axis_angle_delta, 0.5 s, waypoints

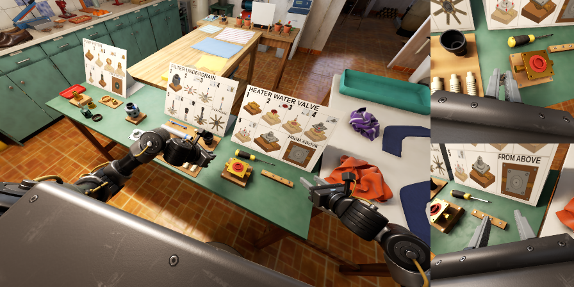R 495 -230 130, 74 36 -57, 44 -90 0, 46. L 494 166 115, 58 -35 -73, -52 -86 0, 11. Base. Camera 122 24 703, 58 20 -79, 32 -95 0

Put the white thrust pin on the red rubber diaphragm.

right position: 0.0 0.0 0.0
left position: -2.9 -8.8 0.0; rotation: -0.10 -0.14 -0.98 9.4; gripper: 0.8
base: 0.0 0.0 0.0
